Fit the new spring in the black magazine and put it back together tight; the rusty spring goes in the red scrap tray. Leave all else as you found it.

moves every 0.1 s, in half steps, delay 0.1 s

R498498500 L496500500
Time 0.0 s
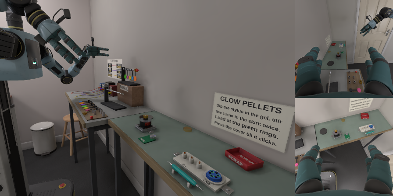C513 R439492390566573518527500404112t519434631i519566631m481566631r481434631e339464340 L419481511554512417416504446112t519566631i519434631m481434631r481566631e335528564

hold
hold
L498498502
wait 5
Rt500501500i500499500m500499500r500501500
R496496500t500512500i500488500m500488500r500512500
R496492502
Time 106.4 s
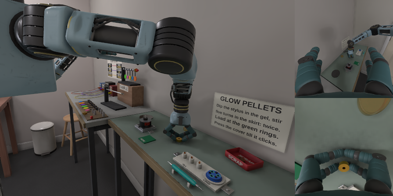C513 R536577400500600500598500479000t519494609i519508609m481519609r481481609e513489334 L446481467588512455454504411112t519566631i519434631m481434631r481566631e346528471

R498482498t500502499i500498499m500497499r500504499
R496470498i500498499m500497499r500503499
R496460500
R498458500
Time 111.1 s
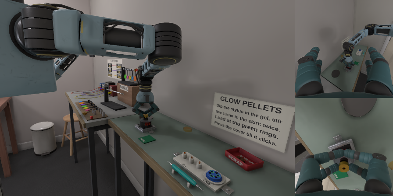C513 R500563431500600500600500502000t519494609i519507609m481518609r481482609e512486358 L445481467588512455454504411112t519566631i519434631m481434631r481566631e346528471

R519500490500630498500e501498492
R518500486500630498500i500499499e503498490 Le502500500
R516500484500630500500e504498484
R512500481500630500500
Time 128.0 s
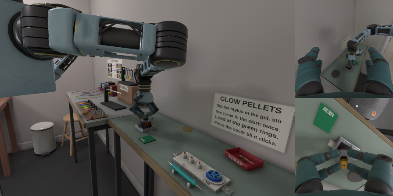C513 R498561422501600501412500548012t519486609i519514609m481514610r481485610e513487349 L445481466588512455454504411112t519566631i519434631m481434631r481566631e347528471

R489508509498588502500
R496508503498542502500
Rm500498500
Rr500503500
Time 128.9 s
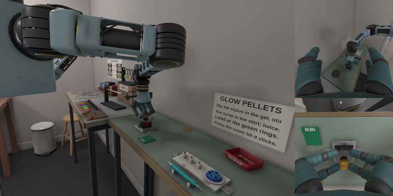C513 R496562423500600500445500583027t519479609i519521609m481521609r481480609e513487351 L446481467588512455454504411112t519566631i519434631m481434631r481566631e347528471

R503500490500452500500m500503500r500495500
R508498487500418500500r500499500
R512498485500390500500m500499500r500501500
R518498488500372500500
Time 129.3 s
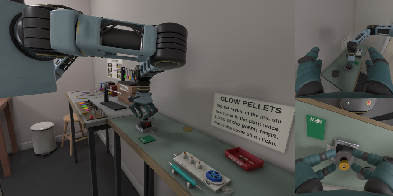C513 R498562422500600500414500551030t519477609i519523609m481524609r481476609e513487349 L445481467588512455454504411112t519566631i519434631m481434631r481566631e347528471

R521500492498366498500e500492500
R522500499498364498500e500490504
R522498503500364500500e500492504
R519498508500364500500e499496508
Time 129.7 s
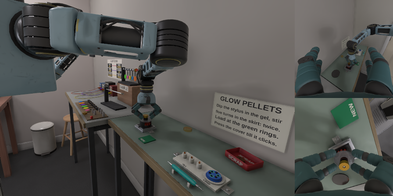C513 R502562421500600500405500469030t519477609i519523609m481523609r481477609e513486349 L446481467588512455454504411112t519566631i519434631m481434631r481566631e346527470

R517498512500364500500e499498512
R514500516500364498500e498498518
R510500519500366498500e498500520
R506498521500366500500e497498522
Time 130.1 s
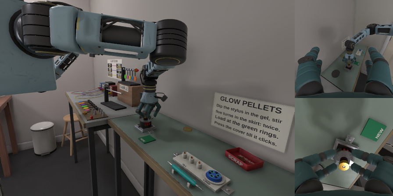C513 R505562424500600500461500408030t519477609i519523609m481523609r481477609e513485351 L446481467588512455454504411112t519566631i519434631m481434631r481566631e346527470

R502498520500364500500e497496524
R496498520500364500500
R492498519500364500500
R486498518500364500500
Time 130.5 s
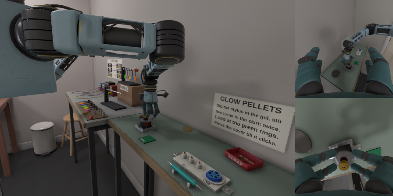C513 R505562428500600499543499410030t519477609i519523609m481523609r481477609e513485355 L446481467588512455454504411112t519566631i519434631m481434631r481566631e347528471

R484500516502364500500
R480500512502366500500
R479500506500366500500e496498514
R476498501500364500500e496496514
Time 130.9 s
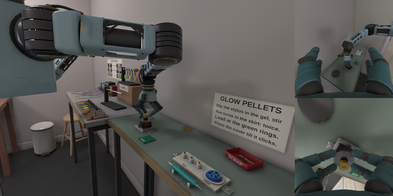C513 R502562431500600500593500463030t519477609i519523609m481523609r481477609e512485357 L446481467588512455454504411112t519566631i519434631m481434631r481566631e347528471

R476498497500364500500e499490506
R477500493500364500500
R479500487500366500500
R482498484500366500500
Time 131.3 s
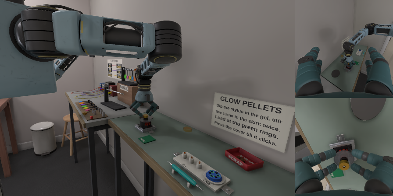C513 R498562430501600500583499555030t519477609i519523609m481523609r481477609e512484358 L445481467588512455454504411112t519566631i519434631m481434631r481566631e347528471

R484498480500364500500
R488500478500364500500
R495500477498372500500e504492486
R498500484498412500500
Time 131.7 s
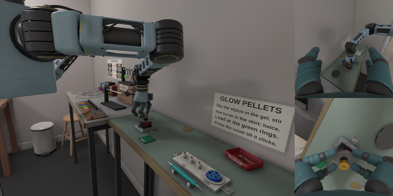C513 R495562427501600501524499597030t519477609i519523609m481523609r481477609e513484356 L445481467588512455454504411112t519566631i519434631m481434631r481566631e347528471

hold
hold
hold
R500498498500500500500
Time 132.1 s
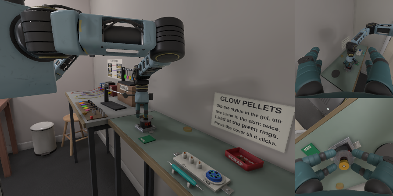C513 R496562426501600500496500600030t519477609i519523609m481523609r481477609e513483355 L446481467588512455454504411112t519566631i519434631m481434631r481566631e347528471

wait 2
R498500498500504500500t500505500i500495500m500495500r500505500
R498500500500506502500
Rt500505500i500495500m500495500r500505500
Rt500505500i500495500m500495500r500505500
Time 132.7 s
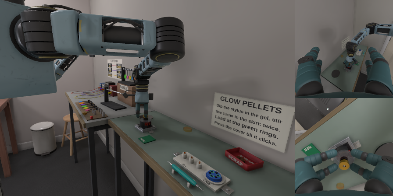C513 R496562426500600500498500600022t519481609i519519609m481519609r481480609e513483355 L446481467588512455454504411112t519566631i519434631m481434631r481566631e347528471

R498498498i500495500m500495500r500505500
R498498498500504498500t500501499i500498499m500497498r500502499
R498498502500522498500t500503497i500493495m500491494r500508494
R497500506500548500500t500506494i500489491m500486489r500513490
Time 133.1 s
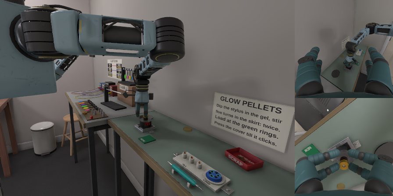C513 R496562426500600500500500600014t519485608i519515608m481517610r481482609e513483355 L446481467588512455454504411112t519566631i519434631m481434631r481566631e347528471

R501500512500582500500i500491493m500487491r500512491
R504500517500612500500t500503499i500496499m500491495r500509496
R508502517500628500500t500497504i500507507m500500503r500501503
R512502516502634500500t500496504e496504516
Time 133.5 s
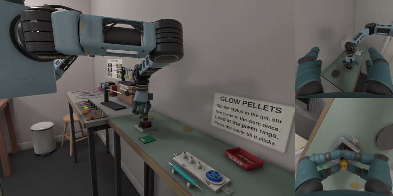C513 R496562429500600499551500586000t519490605i519506603m481514607r481485607e512484358 L446481467588512455454504411112t519566631i519434631m481434631r481566631e347528471

R517502512502636500500e499498510
R519504508502636500500r500501502e497502508
R522506505500636500500
R522506499500636500500
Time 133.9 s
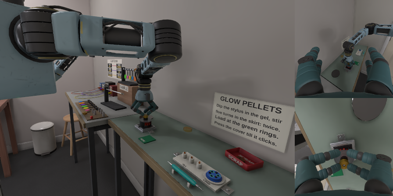C513 R499561431500600500596500529011t519486609i519513609m481515609r481486609e512484359 L445481466588512455454504411112t519566631i519434631m481434631r481566631e347529471

R523506493500636498500m500499501
R522506488500636498500m500498501
R520506484500636498500
R516506482502636500500m500498501e504500482
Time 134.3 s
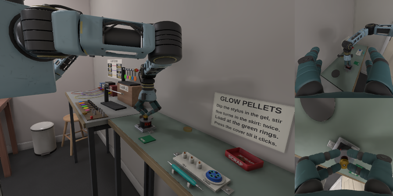C513 R503561430500600499579500439012t519486609i519514609m481515609r481486609e512485357 L445481467588512455454504411112t519566631i519434631m481434631r481566631e347528471

R511506477502636498500e504498480
R507506475500636498500e504496480
R501508474500636500500m500498501
R497508475500636500500m500498501
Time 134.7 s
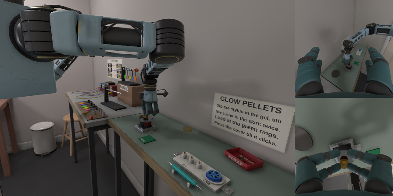C513 R505561427500600500516500401012t519486609i519514609m481515609r481486609e513484354 L445481466588512455454504411112t519566631i519434631m481434631r481566631e347528471

R493508475500636500500
R489508476498636500500
R484508480498636500500
R480508483498636500500m500498500e501500494
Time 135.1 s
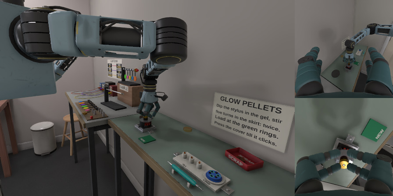C513 R504561423499600501437500423012t519486609i519514609m481514610r481486609e514485349 L445481466588512455454504411112t519566631i519434631m481434631r481566631e347529472

R477508489498636500500
R477508493498636500500
R476508497498636502500
R477508503498636502500
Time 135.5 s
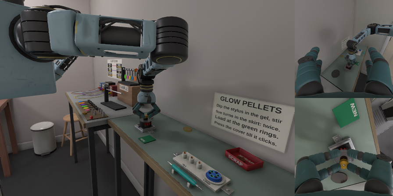C513 R500561421500600501400500497012t519486609i519514609m481514610r481485609e514485348 L445481466588512455454504411112t519566631i519434631m481434631r481566631e347528471

R481508508498636502500e498504520
R482508512498628502500
R489508509498588502500r500502501
R496508503500544502500
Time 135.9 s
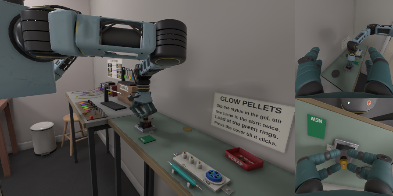C513 R497561423501600501431500572012t519486609i519514609m481514610r481485609e513485351 L445481467588512455454504411112t519566631i519434631m481434631r481566631e347528471

hold
Rm500498499
hold
Rt500494500i500506500m500504499r500496501
R500508498498496502500t500491500i500509500m500509499r500491501
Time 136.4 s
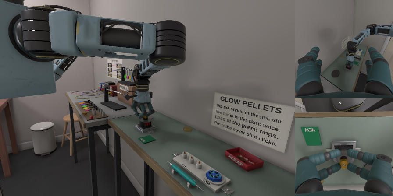C513 R496561423500600501446500584012t519486609i519514609m481514609r481486609e513486351 L445481467588512455454504411112t519566631i519434631m481434631r481566631e347528471

R500506496498490502500m500510500r500489501
R501504494500474500500i500505500r500488502
R503500490500454500500m500503500r500495500
R508498487500420500500r500500499
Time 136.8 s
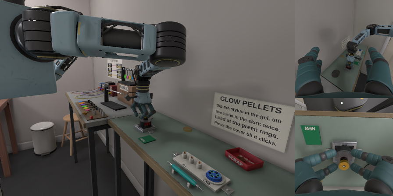C513 R496562423500600500438500579029t519477609i519522609m481524609r481475610e513486351 L446481467588512455454504411112t519566631i519434631m481434631r481566631e347528471

R514498486500390500500m500499500
R520498488500372500500
R521500492500366500500r500501500e500494498
R520500498500364500500e500490502
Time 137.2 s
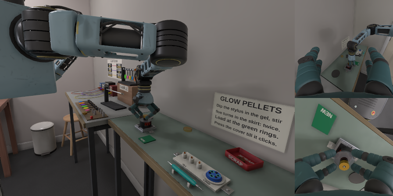C513 R499562421500600500405500532030t519477609i519523609m481523609r481476609e514486349 L445481467588512455454504411112t519566631i519434631m481434631r481566631e347528471

R520498502500364500500
R519498508500364498500
R517500512500364498500
R514500516500364500500
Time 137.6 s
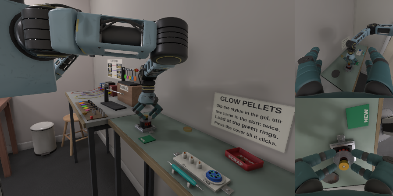C513 R503562422500600500413499450030t519477609i519523609m481523609r481477609e514485349 L446481467588512455454504411112t519566631i519434631m481434631r481566631e347528471

R510498517500364500500
R506498519502366500500e497496522
R502498520502366500500
R497498522502364500500
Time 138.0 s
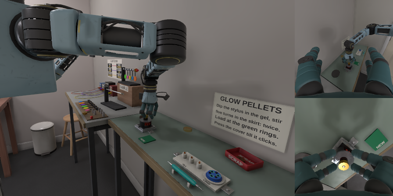C513 R505562425500600499481499402030t519477609i519523609m481523609r481477609e513485352 L446481467588512455454504411112t519566631i519434631m481434631r481566631e347528471

R493498521502364500500
R486498518500364500500
R482498514500364498500
R479498510502364498500e496498520
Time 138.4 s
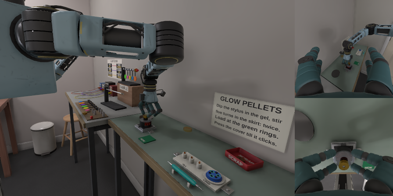C513 R504562429499600500561500421030t519477609i519523609m481523609r481477609e513485356 L446481467588512455454504411112t519566631i519434631m481434631r481566631e347528471

R479500508502366500500e496494514
R477500503500366500500
R476500497500364500500
R477498491500364500500
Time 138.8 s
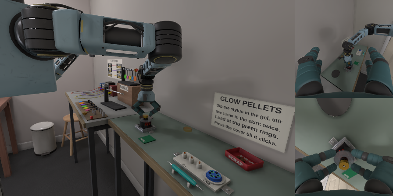C513 R500562431500600500600500505030t519477609i519523609m481523609r481477609e512484359 L445481467588512455454504411112t519566631i519434631m481434631r481566631e346528471

R479498487500364502500
R482498484500366500500
R484498480500366500500
R490498479500366500500
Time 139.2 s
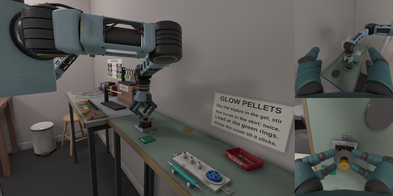C513 R497562429500600500570500572030t519477609i519523609m481523609r481477609e512484358 L446481467588512455454504411112t519566631i519434631m481434631r481566631e346528471

R495498477500372500500e503492488
R498500484500412500500
R499500492500456500500
hold
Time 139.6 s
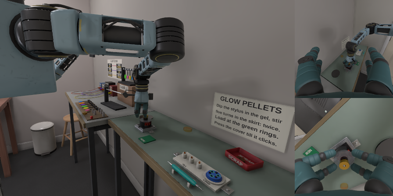C513 R495562426500600501501499600030t519477609i519523609m481523609r481477609e513483355 L446481467588512455454504411112t519566631i519434631m481434631r481566631e347528471

hold
hold
R498498498498504500500t500506500i500495500m500494500r500506500
R498498498498506500500t500510500m500490500r500511500
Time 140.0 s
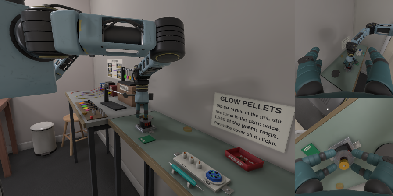C513 R495562426500600500496500600028t519478609i519522609m481522609r481478609e513483355 L446481467588512455454504411112t519566631i519434631m481434631r481566631e347528471

Rt500505500i500495500m500495500r500505500
Rt500505500i500495500m500501500r500505500
Ri500495500m500502500r500499500
R498500500502504502500t500501499i500498499m500497499r500502499
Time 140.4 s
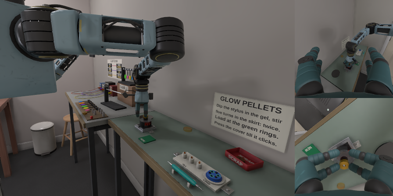C513 R495562426500600499498501600014t519486609i519516609m481519609r481483610e513483355 L446481467588512455454504411112t519566631i519434631m481434631r481566631e347528471

R498500504502524500500t500501498i500497497m500494497r500505497
R499500508500548500500t500502498i500497498m500493497r500506497
R501500512500580500500
R504500517500606500500
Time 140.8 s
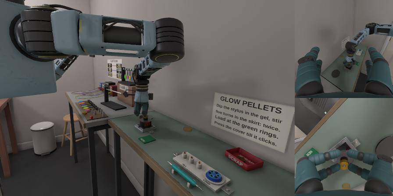C513 R495562427500600500517500599010t519487607i519513607m481516608r481485608e513483356 L446481467588512455454504411112t519566631i519434631m481434631r481566631e347528471

R508502517500622500500t500501500m500496499
R512502516500626500500t500501500i500499500m500496499r500505499e496504518
R515502512500628500500t500502500i500498499m500495498r500505498e496502514
R519502508500628500500t500502499i500497498m500494497r500506497e499498506
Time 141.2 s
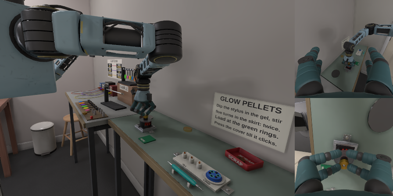C513 R498562430500600499585501553006t519489607i519511607m481515608r481486608e512484359 L446481467588512455454504411112t519566631i519434631m481434631r481566631e347528471

R520502504500628498500t500502499i500497498m500493497r500507496
R522502501500628498500t500497502i500502503m500498501r500501501
R521502494500628498500r500502501
R521504490502630498500m500497501
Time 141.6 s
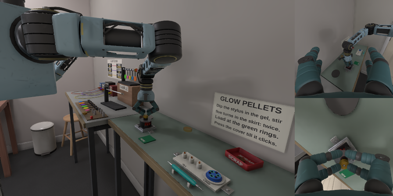C513 R501561431500600499597500475007t519488608i519511608m481515609r481486609e512484359 L446481467588512455454504411112t519566631i519434631m481434631r481566631e347529472

R518504486500630498500m500497501r500502501
R516504484500628500500m500496501
R513506479500628500500e504498484
R509506477500628498500m500495500r500503500
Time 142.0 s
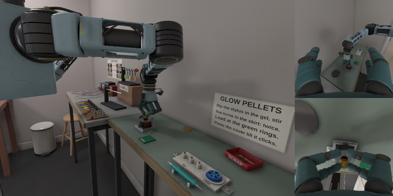C513 R504561429499600500557500418009t519487609i519512609m481515610r481486610e512485356 L445481467588512455454504411112t519566631i519434631m481434631r481566631e347529472

R505506476500628498500
R501506476500628498500
R495508475498628500500r500504499
R491508477498628500500m500495499
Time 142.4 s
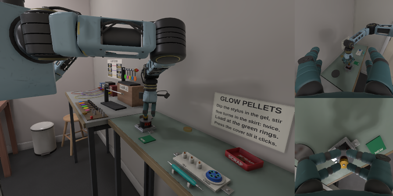C513 R505561425499600500471500404009t519487609i519512609m481514610r481486610e513484351 L445481466588512455454504411112t519566631i519434631m481434631r481566631e347529472

R488508480498628500500r500505499
R484506482498628498500e501498490
R482506486498630498500r500505498e501496494
R479508489498628500500m500494498
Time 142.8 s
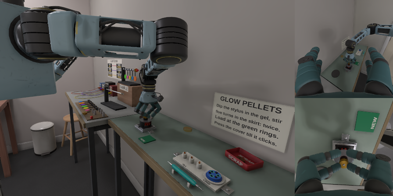C513 R503561422500600501416500446009t519487609i519512609m481514610r481486610e514485349 L445481466588512455454504411112t519566631i519434631m481434631r481566631e347529472

R479508493498622500500r500506497
R480508498498616500500
R482508500498608500500m500494497
R483506504498600502500r500507497
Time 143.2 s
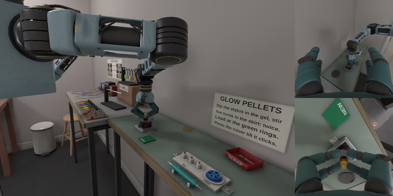C513 R499561421500600501402500518009t519487609i519512609m481514610r481486610e514485349 L445481466588512455454504411112t519566631i519434631m481434631r481566631e347528471

R485506504498590502500e498502514
R487508505498582502500m500493497r500507496
R489508505498576500500r500508496
R491508507500568502500m500493496
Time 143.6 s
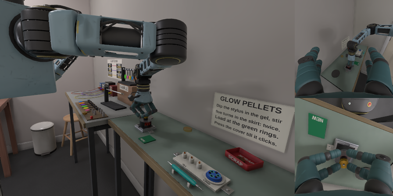C513 R497561423500600500430500571009t519487609i519512609m481514610r481485610e513485351 L445481467588512455454504411112t519566631i519434631m481434631r481566631e347528471

R496508503500546502500
Rm500492496r500510495
Rm500492495
Rm500491495
